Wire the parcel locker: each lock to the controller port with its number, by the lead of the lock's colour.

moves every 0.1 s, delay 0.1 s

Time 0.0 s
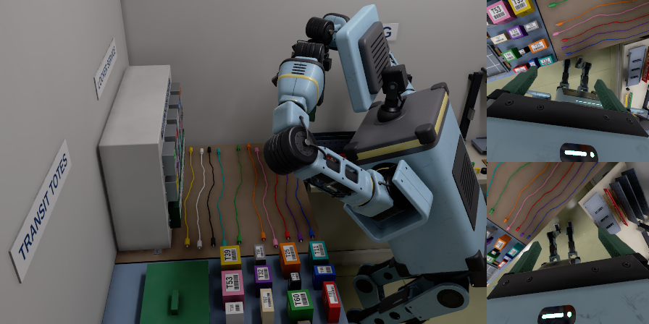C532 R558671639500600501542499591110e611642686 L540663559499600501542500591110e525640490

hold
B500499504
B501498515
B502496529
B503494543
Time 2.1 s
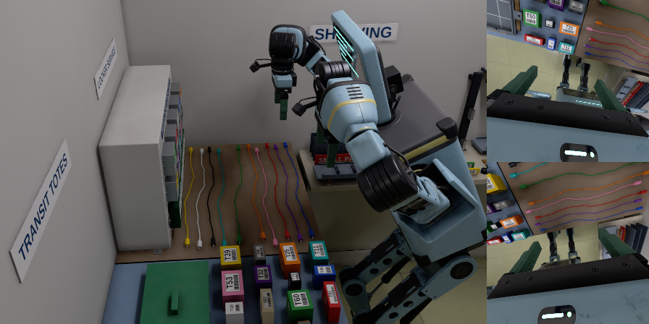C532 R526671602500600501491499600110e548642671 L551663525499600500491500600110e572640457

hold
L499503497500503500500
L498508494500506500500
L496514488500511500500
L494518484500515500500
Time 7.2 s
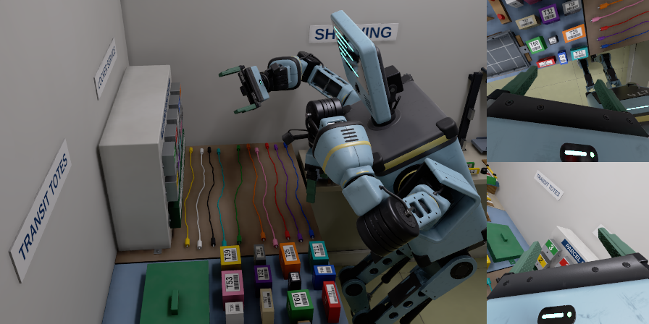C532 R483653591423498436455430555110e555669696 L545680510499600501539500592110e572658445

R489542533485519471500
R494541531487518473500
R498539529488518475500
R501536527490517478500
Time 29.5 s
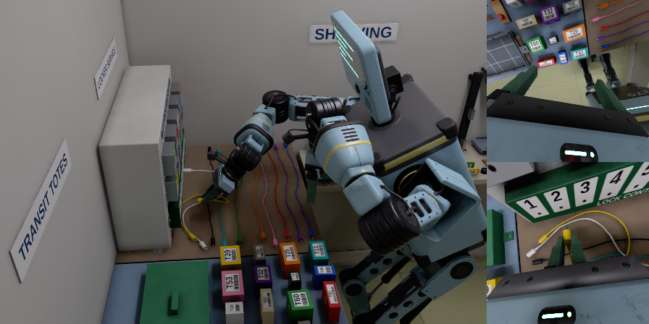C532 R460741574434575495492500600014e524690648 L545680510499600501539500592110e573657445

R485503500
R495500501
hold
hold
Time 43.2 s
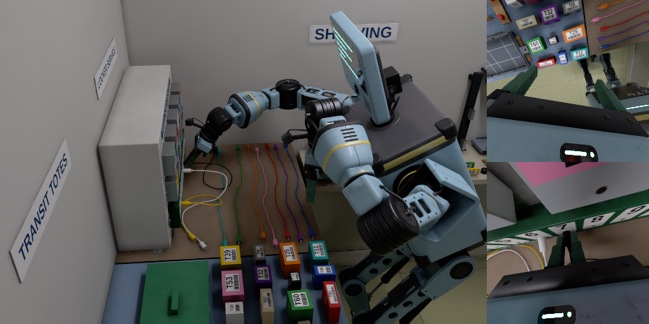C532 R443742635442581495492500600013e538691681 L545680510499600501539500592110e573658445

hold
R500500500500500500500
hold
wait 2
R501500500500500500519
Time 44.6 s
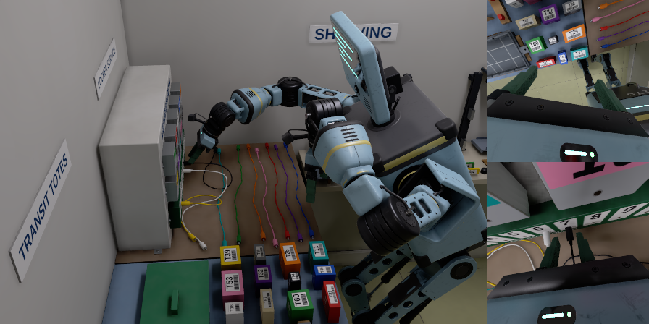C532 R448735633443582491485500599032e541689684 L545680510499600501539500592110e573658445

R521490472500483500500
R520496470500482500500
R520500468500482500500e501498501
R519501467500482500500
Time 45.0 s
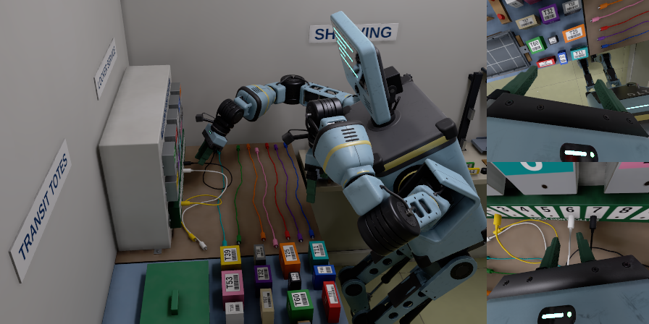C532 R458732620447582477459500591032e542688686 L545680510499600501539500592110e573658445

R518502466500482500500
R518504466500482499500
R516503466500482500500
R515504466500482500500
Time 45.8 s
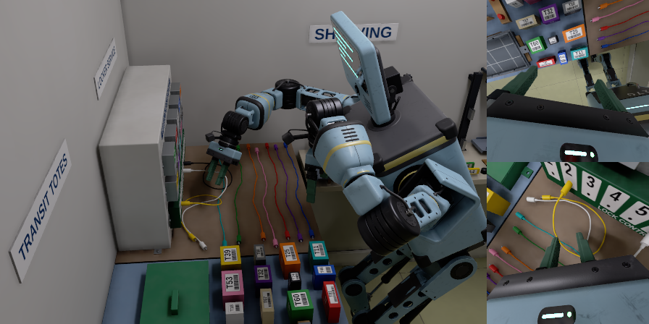C532 R472736590468582452417500556032e536690677 L545680510499600501539500592110e573657445

R509507465500482500500
R508507465500482500500
R508507465500482500500
R508508465500482500500e489506474
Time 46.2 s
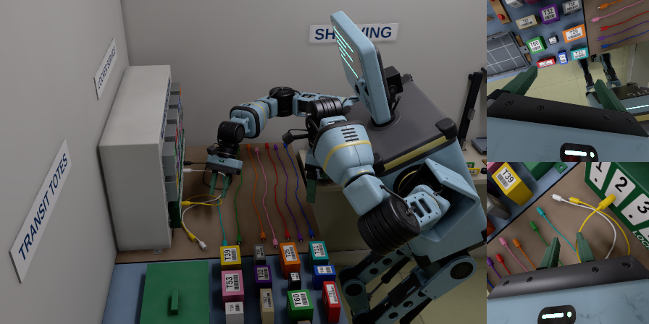C532 R476739574483582446405500531032e530694667 L545680510499600501539500592110e573658445

R508508466500482500500e488505470
R508509466500483500500e489507468
R507512467500483500500
R506515469500482500500
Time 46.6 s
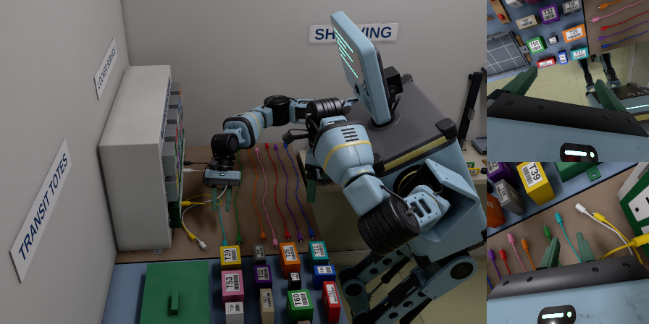C532 R479743559498582443400501504032e526698653 L545680510499600501539500592110e573658445

R503516473500487501500
R501515478500493501500
R501509487500497500500
hold
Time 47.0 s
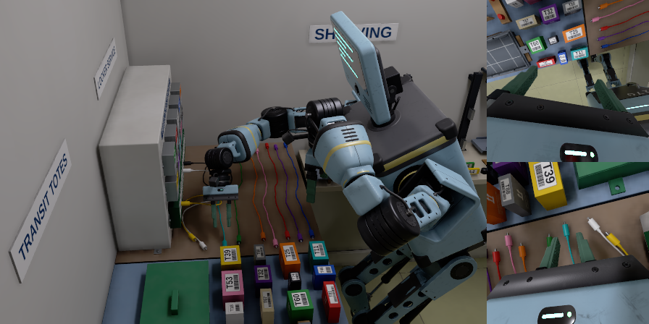C532 R480749550506582443400501490032e524702642 L545680510499600501539500592110e573658445

hold
hold
hold
R502510493
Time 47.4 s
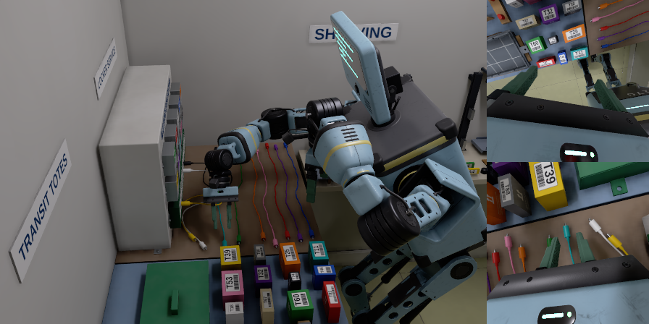C532 R480749550506582443400500490032e524702642 L545680510499600501539500592110e573658445

R504521486499500501500
R505524486
R502520490e501508491
R501516493e500505492
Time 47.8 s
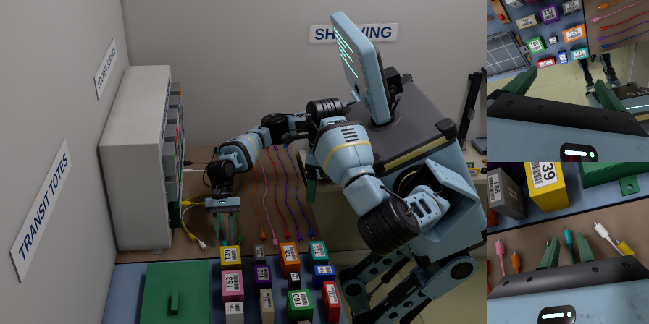C532 R482758544505582443400500490032e525707638 L545680510499600501539500592110e573658445

R501512495e500503494
R500506498e501503498
hold
R500501500500500500468
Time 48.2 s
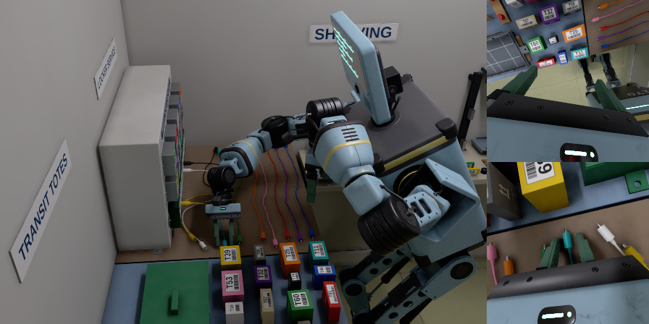C532 R482761543505582442400500490032e525708636 L545680510499600501539500592110e573658445

hold
hold
hold
hold
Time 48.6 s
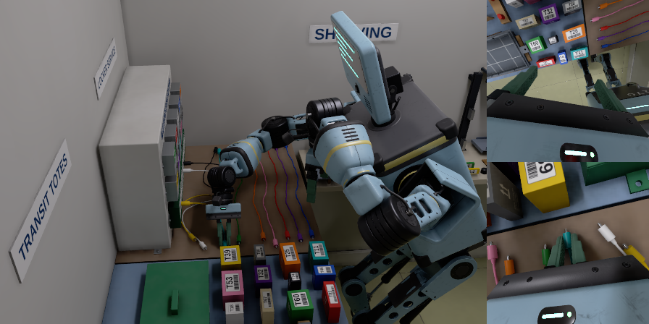C532 R482761543505582442400500490013e525708636 L545680510499600501539500592110e573658445

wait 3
R502486502500503500500
R507470507500507500500
R517464515500511500500
R527469524500514500500e504475545
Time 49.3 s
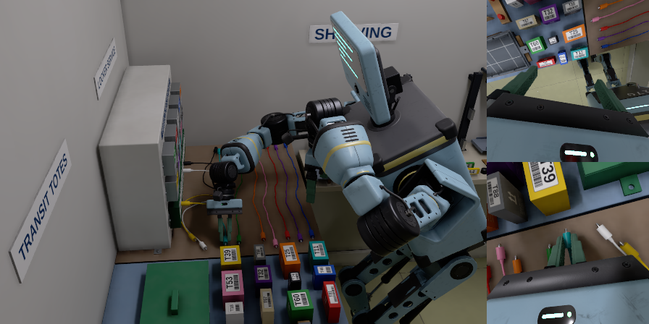C532 R484753545501582442400499498013e525702645 L545680510499600501539500592110e573658445

R529475533500516500500e509476550
R527481541500517499500e514481551
R523487547500517499500e518486549
R519491550500516499500e523489550
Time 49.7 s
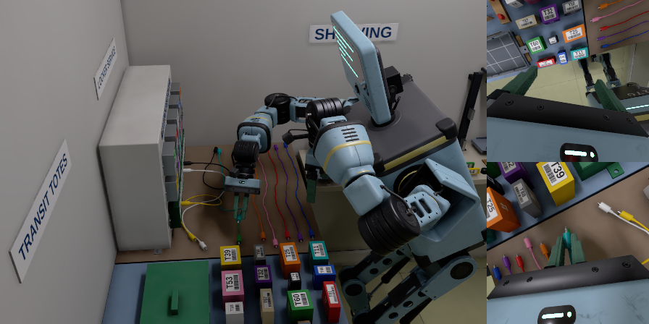C532 R496743561486581444403499523013e531693667 L545680510499600501539500592110e573658445

R515493552500516499500
R512496554500516499500
R508498555501517499500
R505498555501517500500
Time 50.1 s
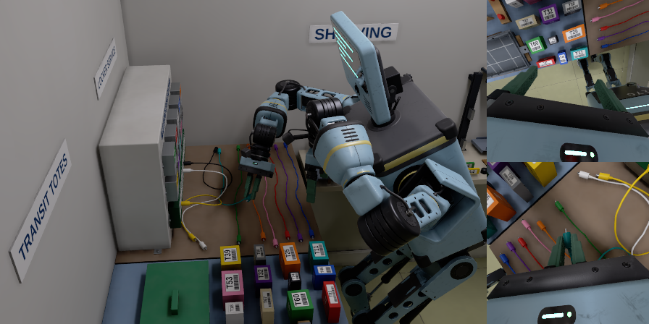C532 R503740584473581448411500546013e544691688 L545680510499600501539500592110e573658445

R501498555500517500500e538496537
R497498556500516500500e539495533
R492499556500516499500e536497526
R488500556500517499500
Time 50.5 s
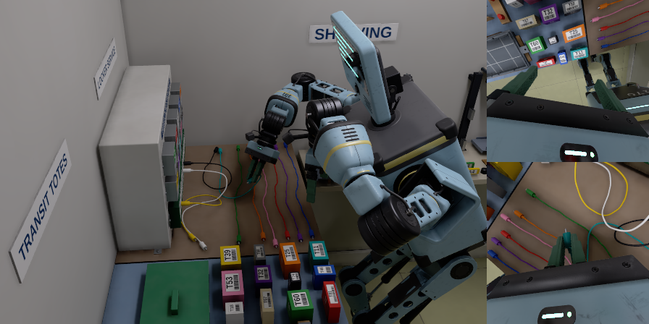C532 R502739609461581457426500567013e560690702 L545680510499600501539500592110e573658445

R483500554501517500500
R479500553501517500500
R475500551500517500500
R471499549500517500500
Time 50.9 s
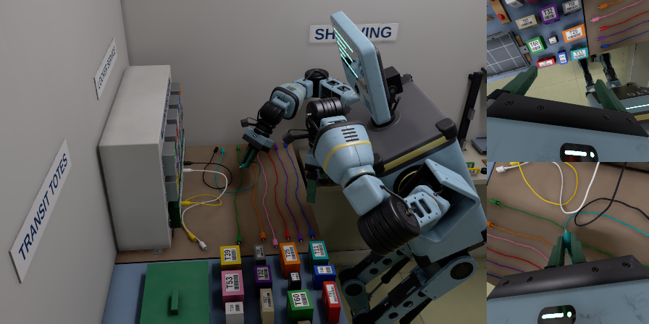C532 R494739632452582468446501584013e571690708 L545680510499600501539500592110e573658445

R464497542500516500500
R457496533500516500500e485496493
R451496517500517500500
R447496504501517500500
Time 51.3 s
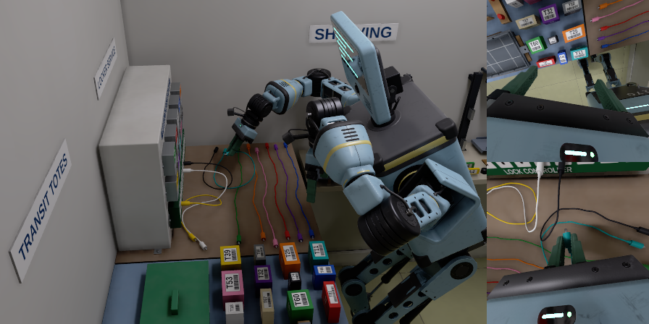C532 R477738649446582481468501595013e565690705 L545680510499600501539500592110e573657445

R449505498501516500500
R452513497500514501500
R460513496500509501500e470503475
R471507496e479500481
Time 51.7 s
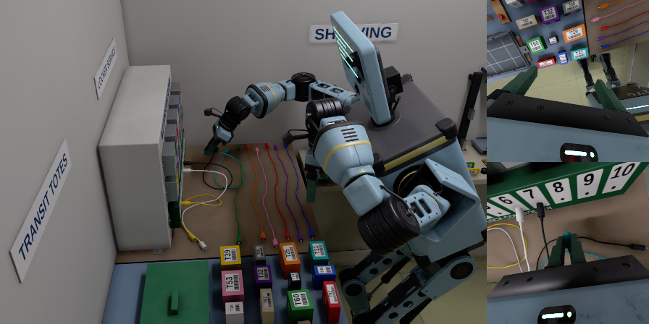C532 R455741649443582494490501600013e549691694 L545680510499600501539500592110e573658445

R484502497
R495501498
hold
hold
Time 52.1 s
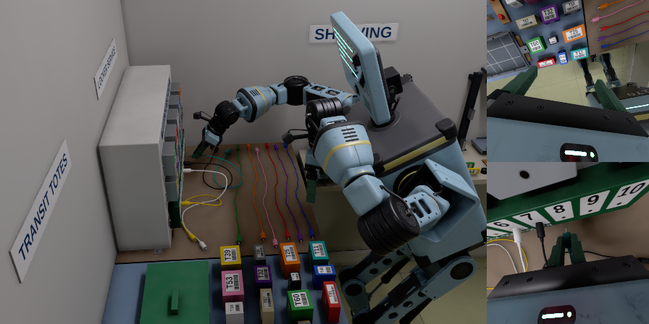C532 R449742648443582495491500600013e546691691 L545680510499600501539500592110e573658445

hold
hold
hold
hold
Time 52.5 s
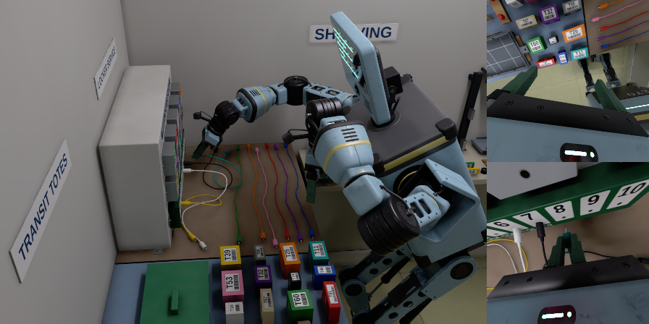C532 R449742648443582495491500600013e546691691 L545680510499600501539500592110e573658445

hold
hold
R493500500
R487500500
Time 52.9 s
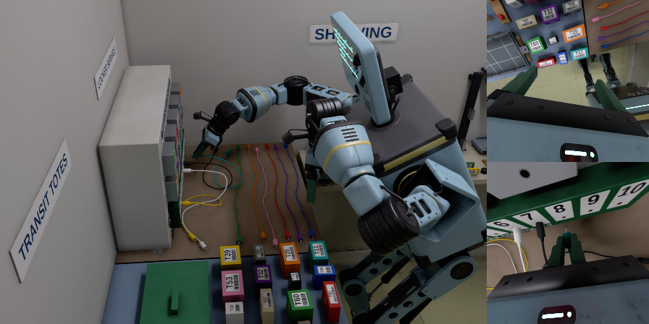C532 R449742648443582495491500600013e546691690 L545680510499600501539500592110e573658445

R488500499
R490499499
R490499499
R491500499
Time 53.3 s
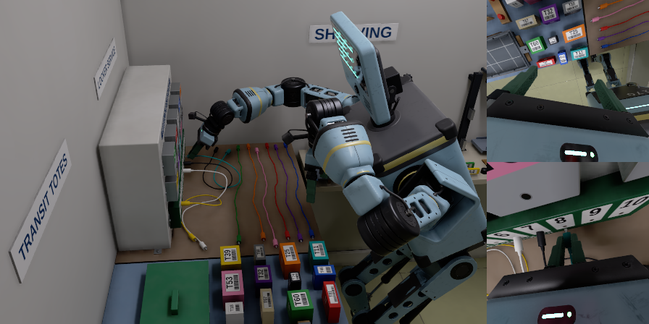C532 R444742648443582495491500600013e543692687 L545680510499600501539500592110e573658445

R491500499500500501500
R490500499500500502500
R489501499500500503500
R488501499500500504500
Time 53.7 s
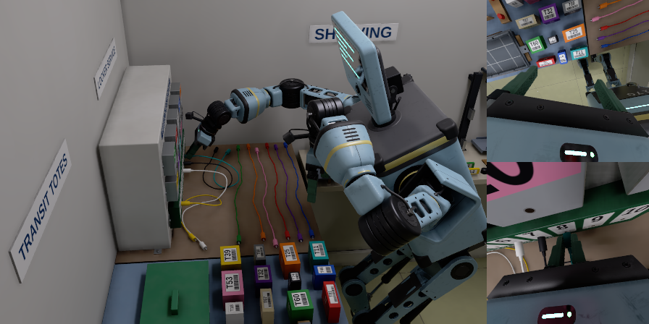C532 R442742647443582495491500600013e541692685 L546680510499600501539500592110e573658445

hold
hold
R490500499499500503500
hold
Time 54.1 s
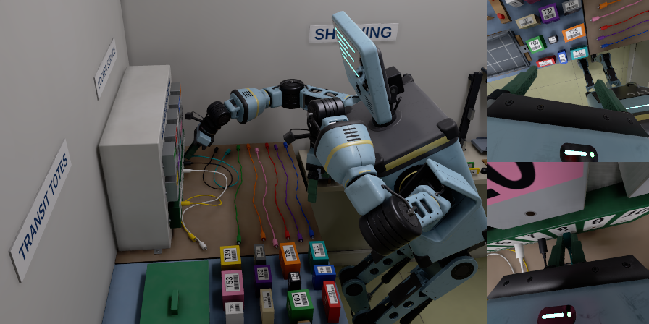C532 R441742647442581495491500600013e541692685 L546680510499600501539500592110e573658445

R491500499
R496500500500500502500
R501500500500500500500
R502500500
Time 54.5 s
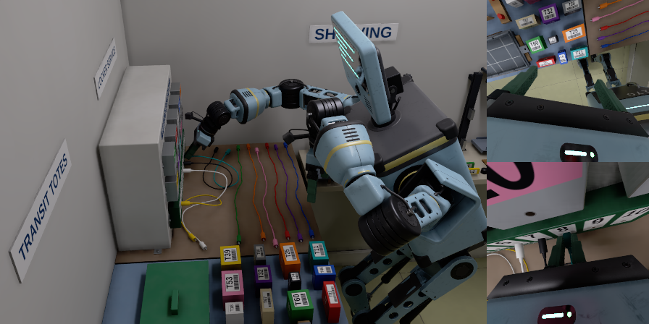C532 R441742647442582495491500600013e542692685 L545680510499600501539500592110e573658445

hold
hold
R501500499500500499519
hold
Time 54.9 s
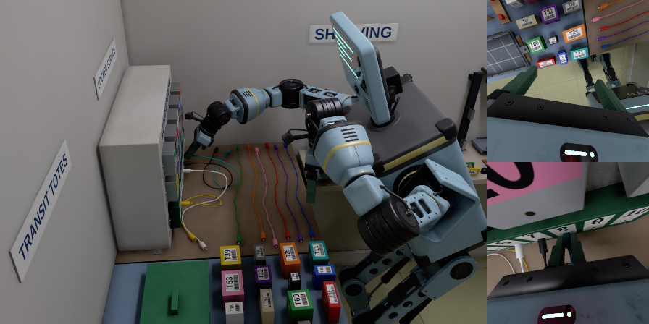C532 R442742647443582495491500600020e542692685 L545680510499600501539500592110e573658445

hold
hold
R503494501500501500500
R509482502500502500500
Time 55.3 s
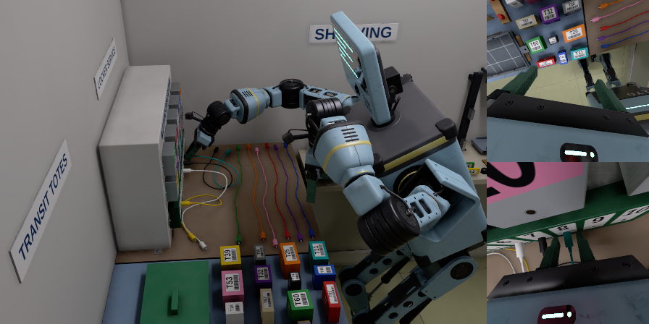C532 R442741647443582495492500600032e542692686 L545680510499600501539500592110e573658445

R514477505500507500500e509487510
R516481509500513500500e507487508
R516488513500517500500
R517494516500518500500
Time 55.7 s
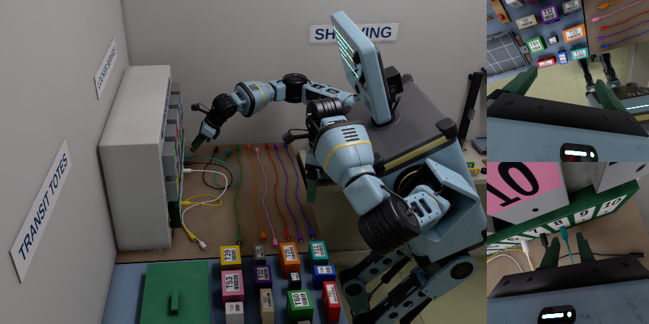C532 R449733651442582505509500600032e545687690 L545680510499600501539500592110e573657445

R518499519500518499500
R518500519500518499500
R517501519500518500500
R518503519500518500500
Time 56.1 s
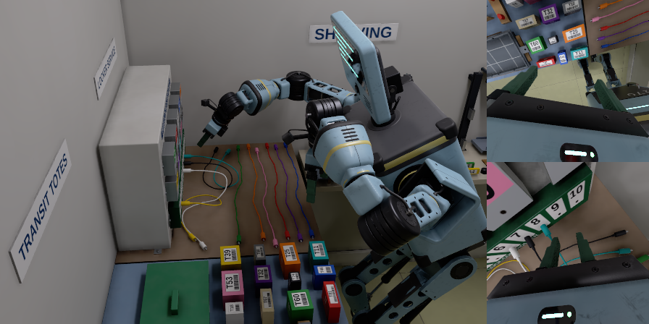C532 R457732659446582521536501593032e549687693 L545680510499600501539500592110e573658445

R518504519500518499500
R518505518500518499500
R519506517500518499500e503498503
R520506517500518500500
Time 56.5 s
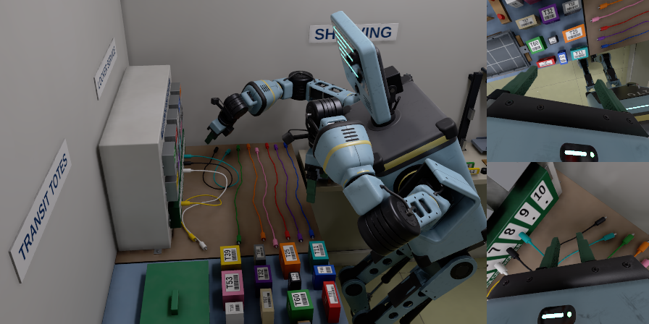C532 R465734668454582534560500580032e551687695 L545680510499600501539500592110e573658445

R520505517500518500500
R520506516500518499500
R520508516500518499500
R520508516500519500500
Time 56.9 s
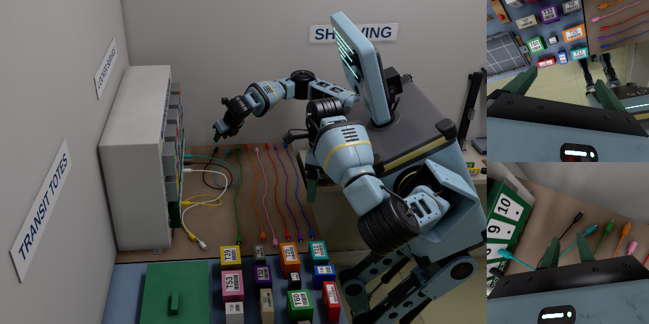C532 R474737675465582545580500560032e553688697 L545680510499600501539500592110e573658445

R520508515500519500500
R520508515500518499500
R519509515500518499500
R518510516500518499500e503500502
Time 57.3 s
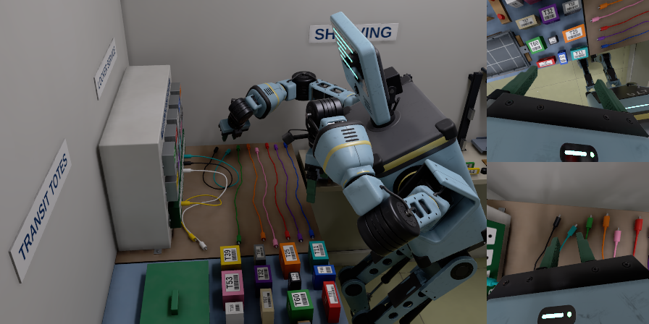C532 R482741682480582553594500535032e555690699 L545680510499600501539500592110e573658445

R514511517500518500500
R508512518500518500500
R504515519500515499500
R501514518500510500500
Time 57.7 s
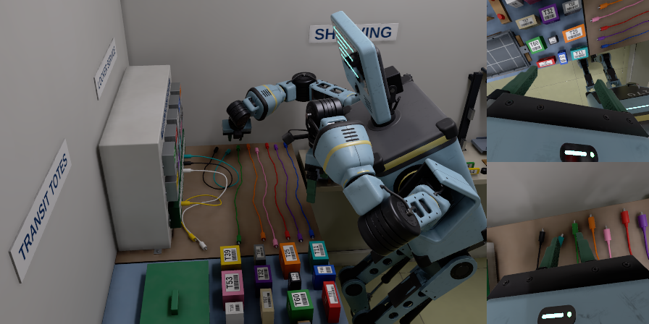C532 R487746690494582557599500510032e555692698 L545680510499600501539500592110e573658445

R501510514500505500500
hold
R500501501
hold
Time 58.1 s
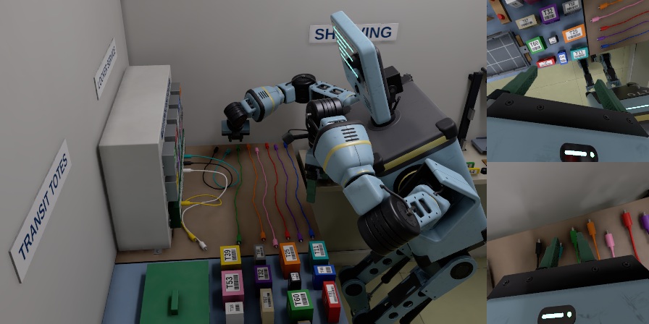C532 R487749693497582557600500506032e555693699 L545680510499600501539500592110e573658445

R500500500
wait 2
R505511501501501500500
R509521502501502500500
R507524505500502500500
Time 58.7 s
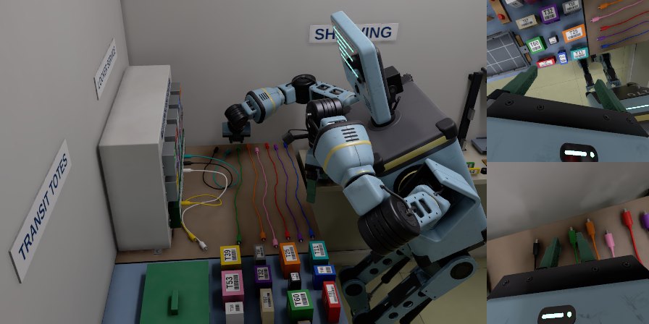C532 R489753694498582558600500504032e556694699 L545680510499600501539500592110e573658445

R503521506500502501500
R501516506
R499510504500500500500
hold
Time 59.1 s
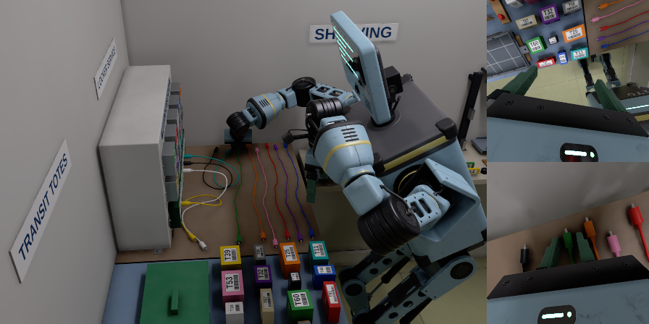C532 R489760696499582558600500502032e556697699 L545680510499600501539500592110e573658445

R500501500
R500501500500500500468
hold
hold
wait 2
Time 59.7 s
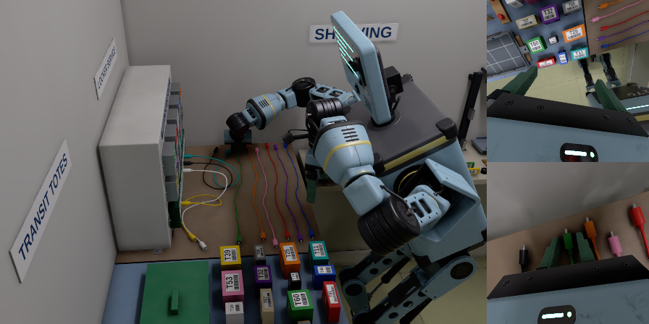C532 R490760696499581558600500502030e556697699 L545680510499600501539500592110e573658445

hold
hold
hold
hold
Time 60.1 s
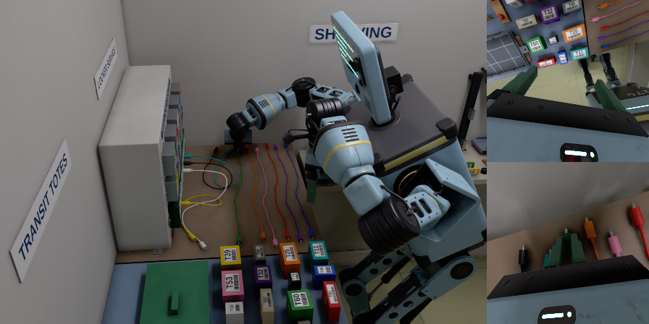C532 R490760696499581558600500502013e556697699 L545680510499600501539500592110e573658445

hold
R500485497500496500500e504490504
R502469491500491500500
R507464478500487500500
R511468465500483500500
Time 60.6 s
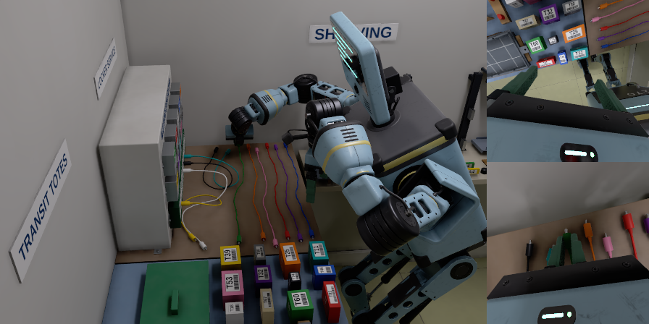C532 R491750691491582557599500515013e559693702 L545680510499600501539500592110e573658445

R511476455500481500500
R509484450500482500500
R507490446500482499500e487496491
R506492445500481499500e484494489
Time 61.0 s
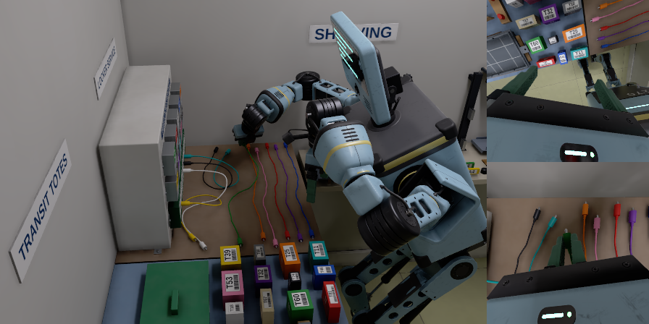C532 R495742670476582553591500542013e557691700 L545680510499600501539500592110e573658445

R505494445500481500500e482496487
R504495445500482500500e478499482
R501495444500482500500e476500479
R499497443500481499500e474499475
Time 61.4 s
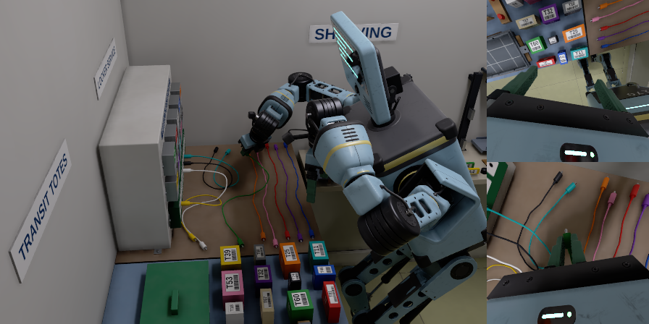C532 R497739646462581544575500566013e548690692 L545680510499600501539500592110e573658445

R497498443500481499500e474498472
R494498443499481500500e475498470
R491499444499481500500e477498470
R489500444500481500500e478500468
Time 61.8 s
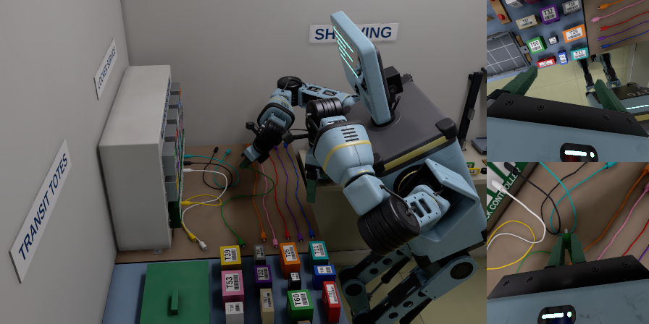C532 R495739621452582531553499585013e537689679 L545680510499600501539500592110e573658445

R486499445500481500500e480499466
R483500445500481500500e482499466
R477498449499482500500e486498470
R471496455499482500500e489498473
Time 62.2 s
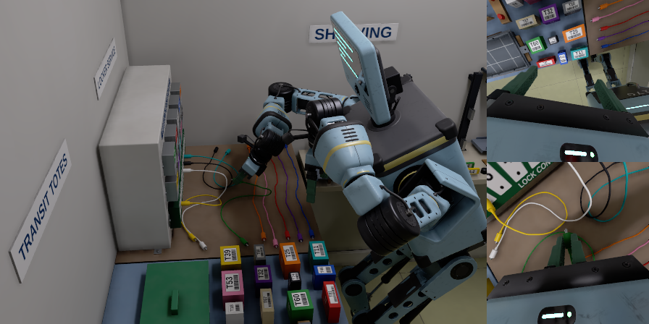C532 R487738597445582516527499596013e529688664 L545680510499600501539500592110e573658445

R460495469499481501500e494498484
R451496483499481501500e498499495
R448504492499482500500e499503497
R452513496500485500500e498509494
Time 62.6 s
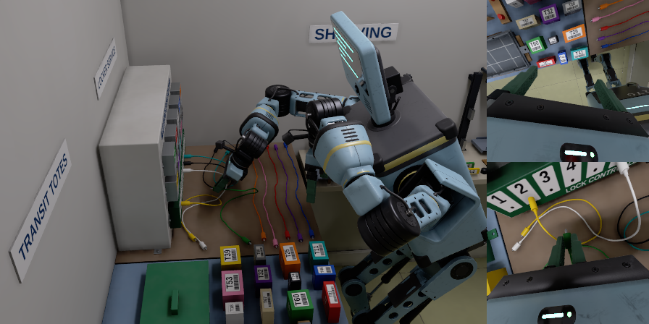C532 R468738587443582500500500600013e527688658 L545680510499600501539500592110e573658445

R460513498500491501500e497509490
R471508499e498506491
R485502500
R495501502
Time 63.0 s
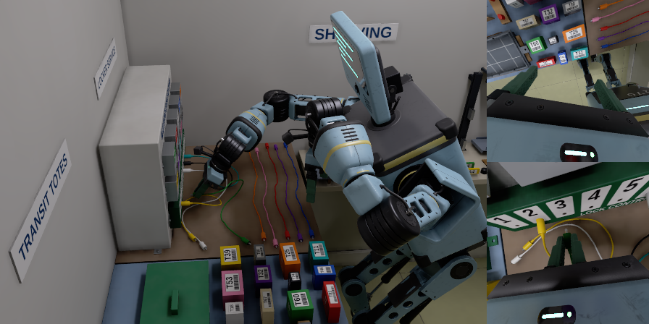C532 R455742585443582496491499600013e526691654 L545680510499600501539500592110e573658445

hold
hold
hold
hold
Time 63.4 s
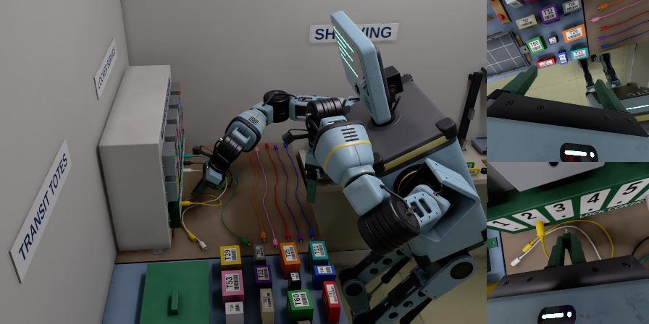C532 R455742586443582496492499600013e526691654 L545680510499600501539500592110e573658445

hold
hold
hold
R493499500
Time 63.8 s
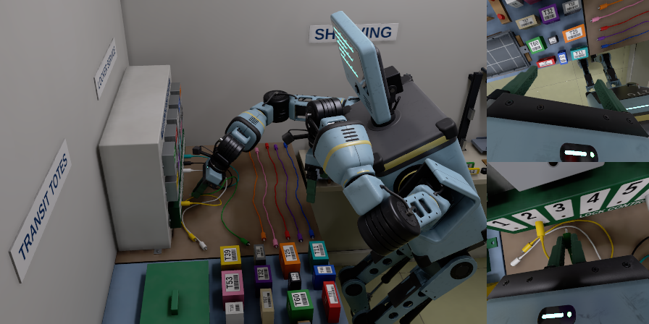C532 R455742586443582496492499600013e526691654 L545680510499600501539500592110e573658445

R486499500
R485499499
R488500499
R491500499
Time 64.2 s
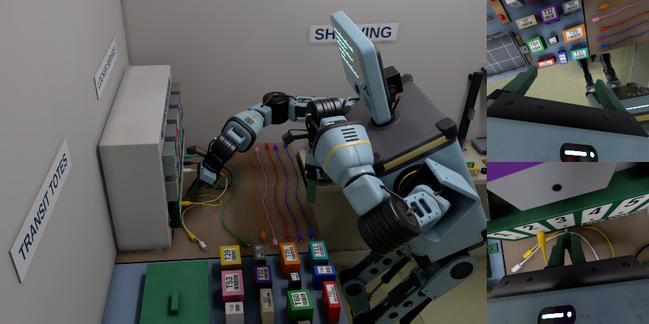C532 R449741585443582496492499600013e525691651 L545680510499600501539500592110e573658445

R492500500
R491500500500500501500
R490500499499500503500
R488500499499500504500
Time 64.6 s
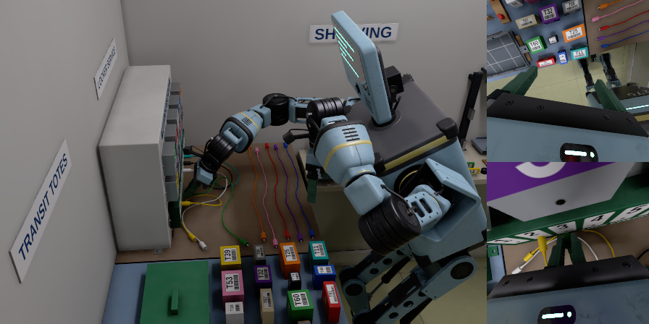C532 R448742585443582496492499600013e525692649 L546680511499600501539500592110e573658445

R486500500
R488500500500500503500
R490500500
hold
